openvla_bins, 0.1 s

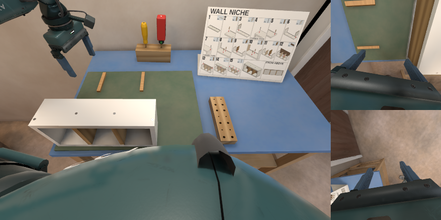R 805 51 222, 18 54 82, 4 83 -56, 76. L -289 -166 519, 2 58 81, -25 79 -56, 110. Base. Head 14 54. Camera 1330, 0 -59 -81

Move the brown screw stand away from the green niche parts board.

110 123 133 131 134 140 176 128 128 128 128 128 128 254 128 128 128 128 128
